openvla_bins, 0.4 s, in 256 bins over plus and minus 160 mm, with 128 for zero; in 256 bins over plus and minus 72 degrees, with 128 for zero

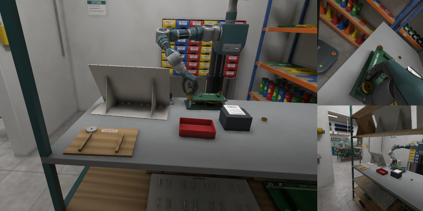R 189 -93 1183, -4 92 40, 100 4 0, 34, tips 15 22 124, 24 71 125, 6 71 125, -10 40 66, -22 39 60. Base. Camera 455, 2 -92 -39

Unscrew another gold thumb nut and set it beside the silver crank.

128 127 128 126 187 152 59 129 132 128 128 122 128 129 123 128 128 128 128 128 128 128 128 128 128
